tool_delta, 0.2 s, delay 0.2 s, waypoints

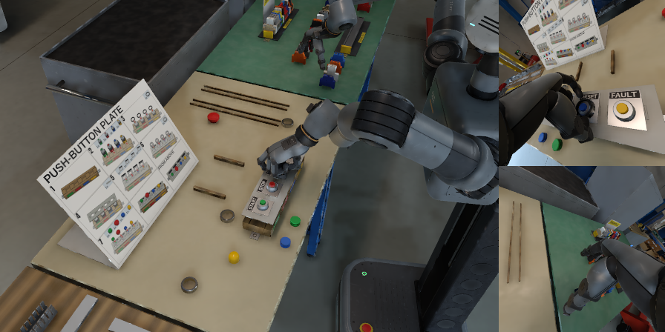R 212 838 1361, 0 100 0, -45 0 89, 96, tips 17 -13 122, 29 106 123, 6 107 125, -18 107 121. L 83 924 907, -1 100 0, 98 1 21, 25, tips 17 -18 107, 27 -75 109, 6 -43 75, -13 -40 67. Base. Camera 991, 0 71 71, 100 0 0

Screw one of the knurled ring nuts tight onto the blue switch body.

R499500501500500500500 L503505500502499399501t499501500i500501500m500500500r500500500 B500500500
